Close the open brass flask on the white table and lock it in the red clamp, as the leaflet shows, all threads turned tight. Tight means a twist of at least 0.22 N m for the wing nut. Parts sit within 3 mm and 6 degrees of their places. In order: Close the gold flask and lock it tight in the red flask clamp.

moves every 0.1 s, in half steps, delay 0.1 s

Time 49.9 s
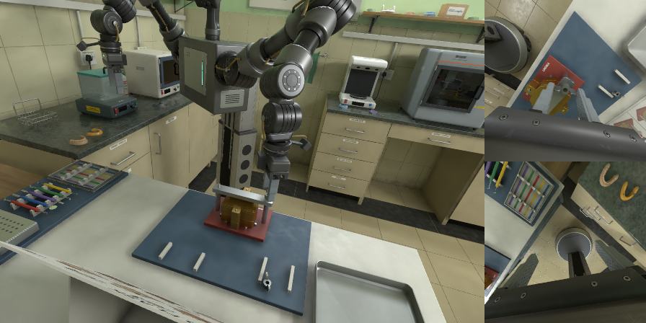C528 R390563487500600500443500582110e394466549 L527600390500600500513500401043e552487429

hold
hold
hold
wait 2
L502500501500508500500
L502500501500544500500
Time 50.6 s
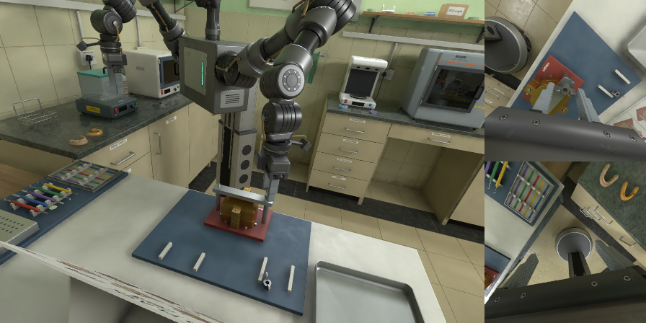C528 R390563486500600500443500582110e394466549 L527600390500600500513500401043e552487429

L502500501500586500500
L502500501500610500500
L502500501500618500500
L501500498500618500500
L501500498500612500510e477484495
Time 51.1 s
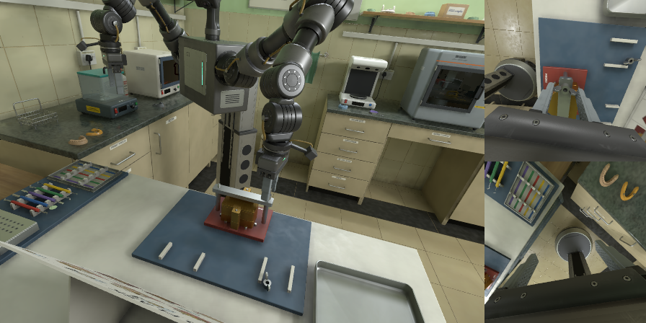C528 R390563486500600500443500582110e394466549 L527600390500600500439500421043e549484428

L501500498500574500500
hold
hold
L498500503
L494502513
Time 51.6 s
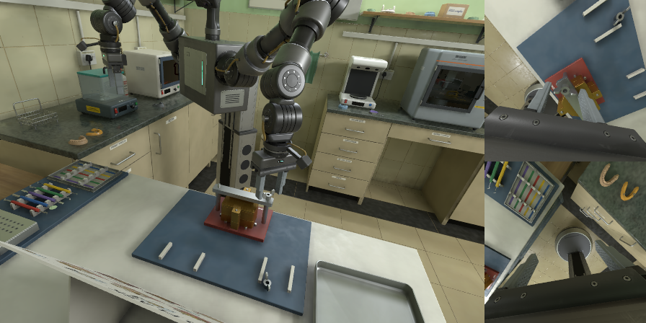C528 R390563486500600500443500582110e394466549 L527600390500600500411500454053e546483428

L490504524
L495508532
L505508534
L520506536
L534502532
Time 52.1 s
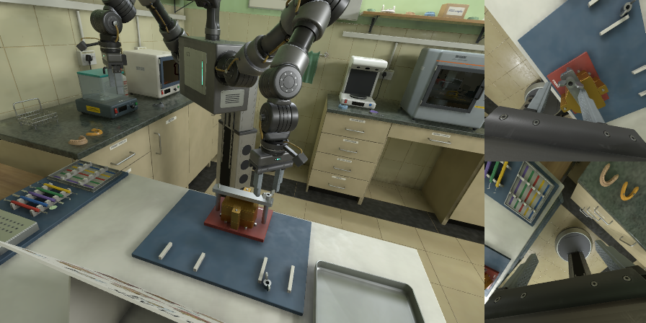C528 R390563486500600500443500582110e394466549 L527602396500600500411500453053e549482430

L543500522
L549498504
L546500470
L539500444500500500500
L515502437
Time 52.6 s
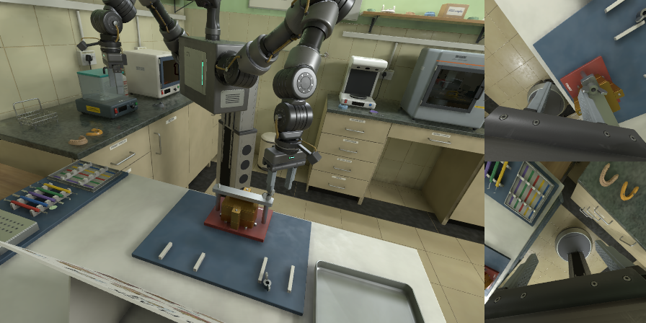C528 R390563487500600500443500582110e394466549 L537602398500600500411500454053e552482433

L490502447
L467502470
L453498493
L450498528
L456498557
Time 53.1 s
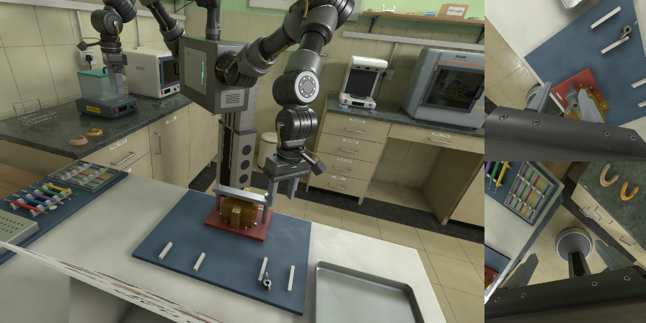C528 R390563486500600500443500582110e394466549 L534602388500600500411500454052e549485428

L481498566
L509498555e509482524
L534500532
L547500507
L550500472
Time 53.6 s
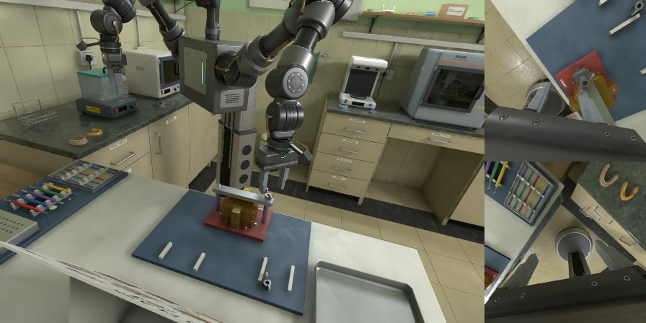C528 R390563487500600500443500582110e394466549 L533602400500600500411500454053e552481433

L544500443
L518502436
L491502445
L465502469
L452498494
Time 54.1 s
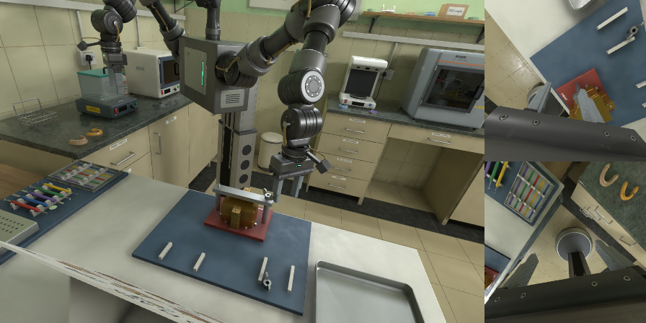C528 R390563486500600500443500582110e394466549 L538602389500600501411500454052e551485430

L449498530
L455498555
L472498546
L486498522
L497500505
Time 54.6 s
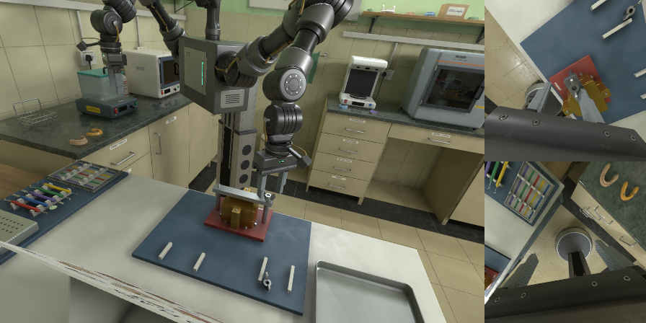C528 R390563486500600500443500582110e394466549 L529602395500600500412500453053e549483430

hold
hold
hold
L510498518
L521496531
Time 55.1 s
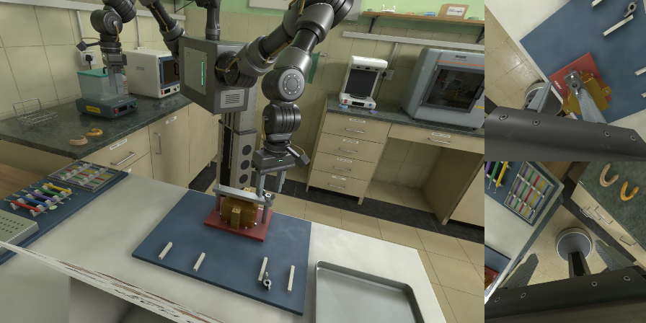C528 R390563486500600500443500582110e394466549 L528602396500600500411500453053e550483430

L537498527
L545498506
L551500475
L543500444
L518500436
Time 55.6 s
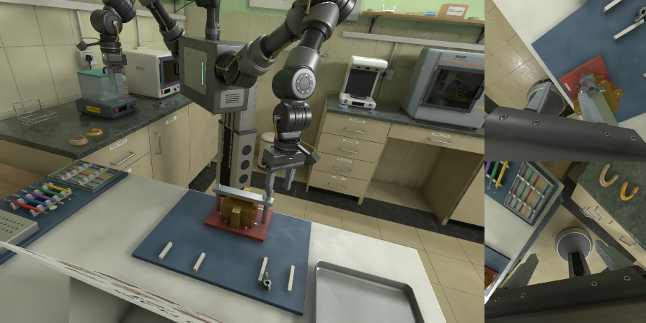C528 R390563487500600500443500582110e394466549 L537602396499600500411499454053e553483432

L491502445
L465502469
L452500494498500499500e479500485
L448498527
L456498557
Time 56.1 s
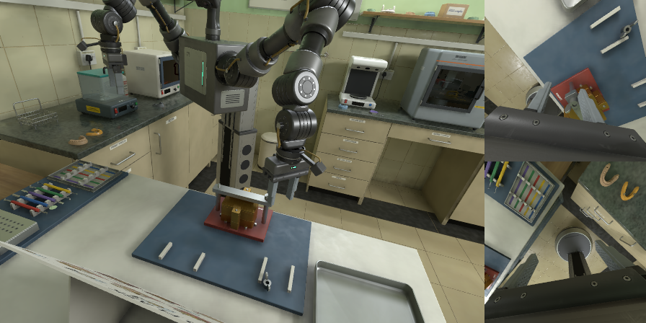C528 R390563486500600500443500582110e394466549 L534602388500600500411500454052e550485428

L482498564
L512498554
L535500531
L547500507
L550500472
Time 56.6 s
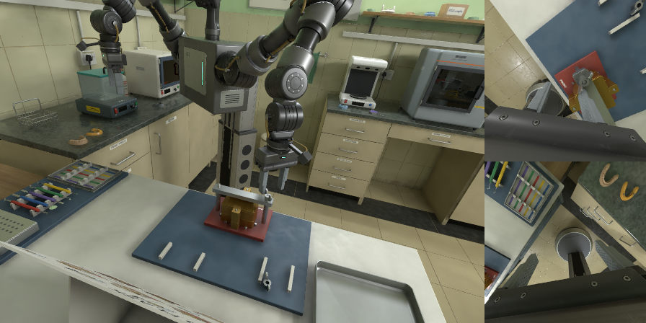C528 R390563487500600500443500582110e394466549 L531602399500600499411500454053e551482432

L543500444
L518502436
L490502447
L465502469
L454500491
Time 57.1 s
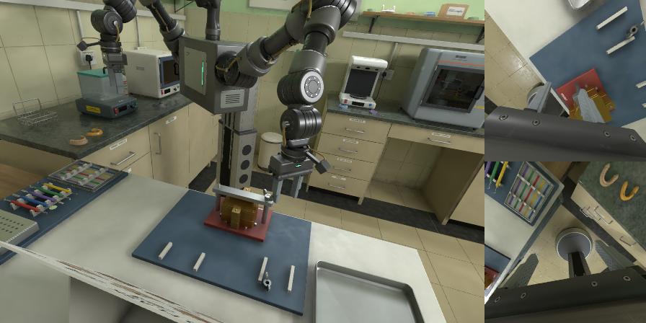C528 R390563486500600500443500582110e394466549 L538603389500600500411500454052e552485430

L456498518
L467498536
L477500526
L484500504
L487502490
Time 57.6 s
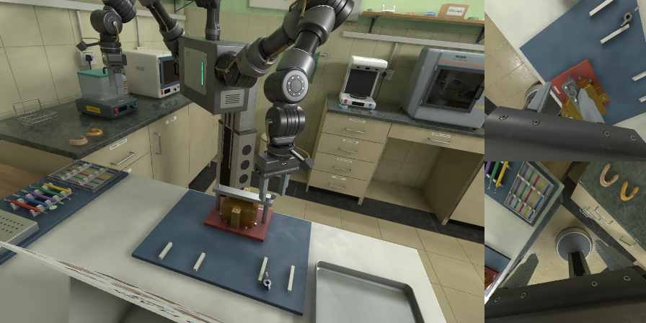C528 R390563486500600500443500582110e394466549 L529603392500600500411500454053e550485428

L487502487
hold
hold
hold
L501498503500500500460
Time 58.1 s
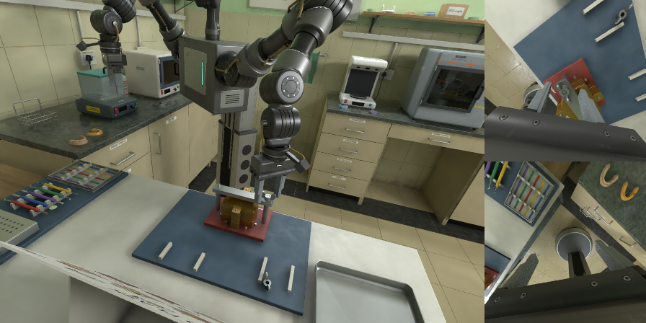C528 R390563486500600500443500582110e394466549 L527603390500600500411500454053e549486427

L500500500500500500460
L498500499500500500460
L500500500500500500460
L499500502500500500469
L497498501
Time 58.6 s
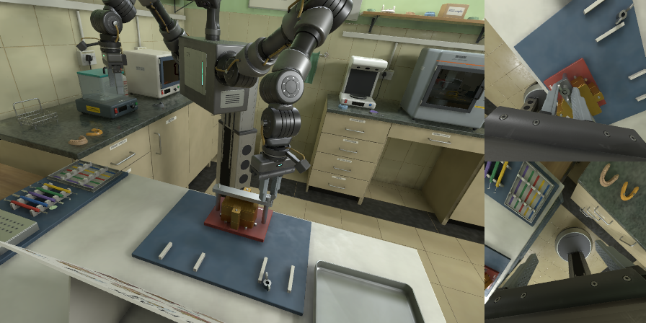C528 R390563486500600500443500582110e394466549 L527603390500600500411500454018e549486427

hold
hold
L497498501500516500500
L497498501500546500500e488492497
L497498501500576500500
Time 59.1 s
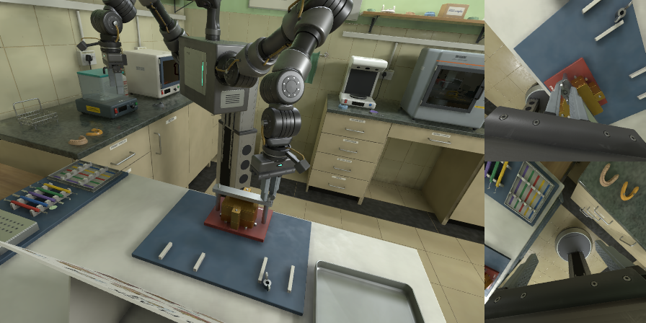C528 R390563486500600500443500582110e394466549 L527603390500600500409500460016e549486427

L497498501500600500500
L497498501500612500500
L497498501500616500500
L497498501500602500500e476488497
L497498501500580500500
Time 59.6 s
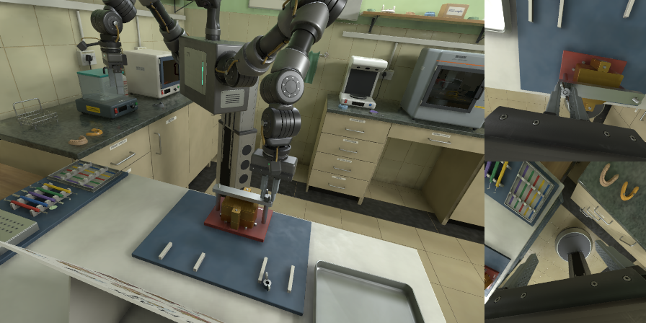C528 R390563486500600500443500582110e394466549 L527603390500600500411500545016e544483426

L497498501500554500500
L498498499500536500500
L498498499500526500500
L498498499500522500500
L498498499500518500500
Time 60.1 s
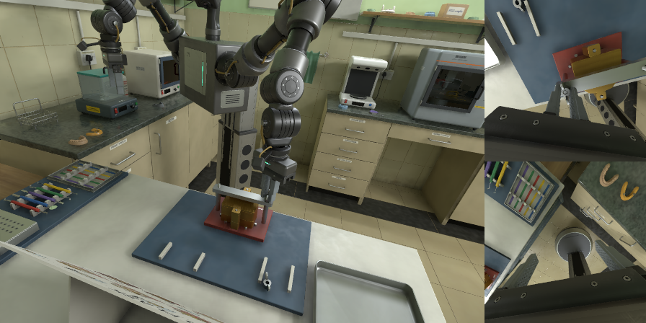C528 R390563486500600500443500582110e394466549 L527603390500600500434500575016e541482426

hold
hold
hold
L498498499500502500524
hold
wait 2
